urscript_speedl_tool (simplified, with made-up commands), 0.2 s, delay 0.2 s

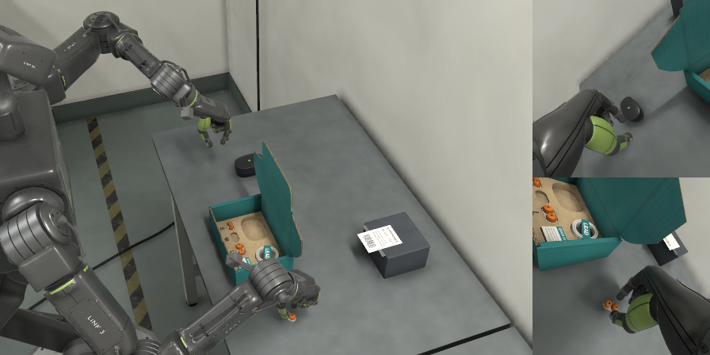R 46 1130 830, -3 100 -5, 58 6 81, 9, tips 15 29 125, 16 64 126, 7 43 74, -10 40 66, -21 39 60. L -133 1031 1281, -1 100 0, -94 -1 -33, 9, tips 15 -30 125, 15 -64 126, 6 -44 74, -10 -40 66, -21 -39 60. Base. Camera 1165, 0 67 74, 100 0 0

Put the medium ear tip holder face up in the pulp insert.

right: speedl(in_tool([0.001, 0.003, 0.034, 0.02, -0.01, -0.02]), a=5)
right: rq_move(229)
right: set_thumb([0.000, 0.000, 0.000])
right: set_index([0.000, 0.000, 0.000])
right: set_middle([0.000, 0.000, 0.000])
right: set_ring([0.000, 0.000, 0.000])
right: set_little([0.000, 0.000, 0.000])
left: speedl(in_tool([0.000, 0.000, 0.000, 0.00, 0.00, 0.00]), a=5)
left: rq_move(229)
left: set_thumb([0.000, 0.000, 0.000])
left: set_index([0.000, 0.000, 0.000])
left: set_middle([0.000, 0.000, 0.000])
left: set_ring([0.000, 0.000, 0.000])
left: set_little([0.000, 0.000, 0.000])
set_base([0.000, 0.000, 0.00])
